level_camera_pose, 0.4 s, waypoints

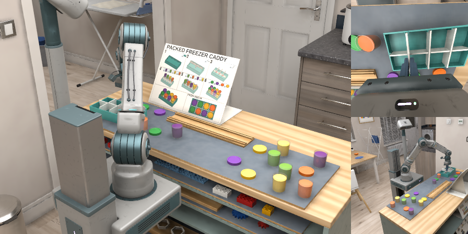R -226 824 1820, 0 100 -1, -82 1 57, 3. Base. Camera 910, -1 44 90, 100 2 0
R443706705500600499418501557003 B500500500

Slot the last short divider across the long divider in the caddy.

R444713705500600499418501557000
